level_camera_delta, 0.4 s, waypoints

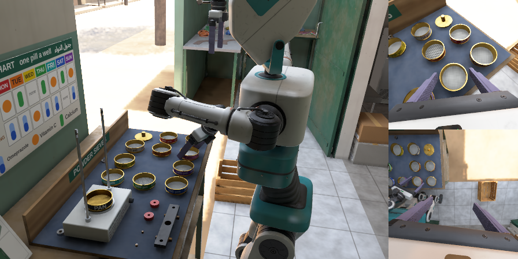R 109 317 1545, 0 100 0, 33 0 94, 128. L -2 697 1251, -44 82 37, 64 0 77, 100. Base. Camera 1596, 1 43 90, 100 -3 0

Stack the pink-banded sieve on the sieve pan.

R500500500 L500500500500500500472 B500500500
